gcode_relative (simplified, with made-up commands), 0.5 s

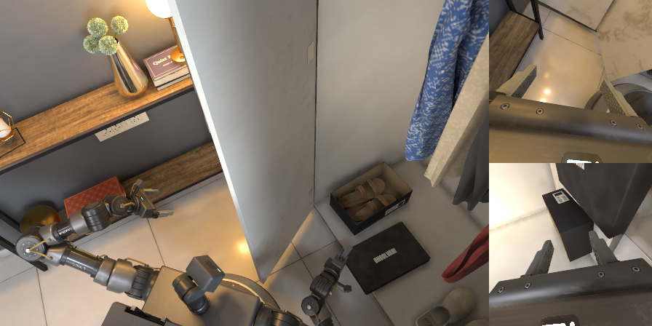R 504 -400 192, 91 -30 -29, -26 15 -95, 62. L 371 307 533, 56 -39 -73, -55 -83 2, 110. Camera -165 -417 1899, 48 29 -83, 33 -93 -13

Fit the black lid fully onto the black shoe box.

T1 G91 G1 X-46.4 Y-12.4 Z-74.5 A-6.3 B-12.0 C12.5 S61.8
